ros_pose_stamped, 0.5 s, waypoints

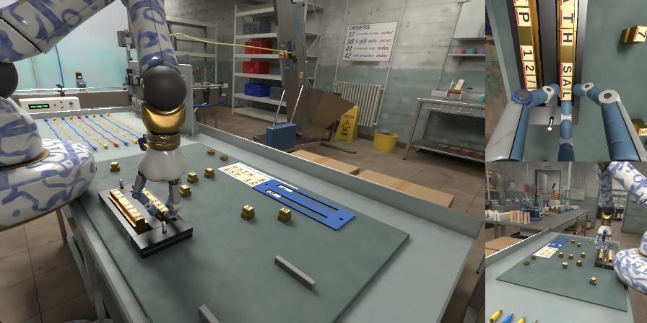R 312 -235 51, 0 14 -99, 89 -45 -7, 21, tips 0 -20 147, 17 11 146, -13 8 145. Base. Camera 123 -698 346, 61 71 -35, 76 -64 4
pose: {position: {x: 0.3124, y: -0.2346, z: 0.0511}, orientation: {x: -0.852, y: -0.519, z: -0.034, w: 0.060}}
gripper: {position: 0.0209}
thumb: {thumb_x: 0.0000, thumb_y: -0.0196, thumb_z: 0.1466}
index: {index_x: 0.0173, index_y: 0.0105, index_z: 0.1464}
middle: {middle_x: -0.0133, middle_y: 0.0080, middle_z: 0.1446}
base: {forward: 0.0000, left: 0.0000, turn_left: 0.000}

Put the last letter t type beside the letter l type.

pose: {position: {x: 0.3129, y: -0.2336, z: 0.0647}, orientation: {x: -0.849, y: -0.524, z: -0.035, w: 0.059}}
gripper: {position: 0.0296}
thumb: {thumb_x: 0.0000, thumb_y: -0.0224, thumb_z: 0.1467}
index: {index_x: 0.0191, index_y: 0.0110, index_z: 0.1464}
middle: {middle_x: -0.0192, middle_y: 0.0113, middle_z: 0.1466}
base: {forward: 0.0000, left: -0.0001, turn_left: 0.000}
